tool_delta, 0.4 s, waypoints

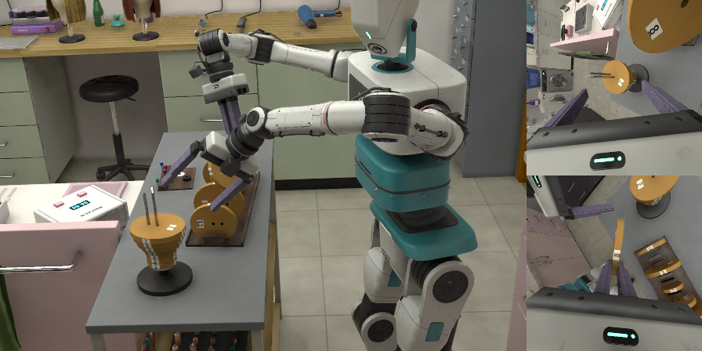R -101 706 1591, 19 91 -38, -65 40 65, 14. L -207 743 1412, -69 71 16, 72 64 27, 128. Base. Camera 994, -2 45 89, 100 6 0

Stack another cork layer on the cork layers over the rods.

R517483501515504469486 L503500492500501560500 B500500500
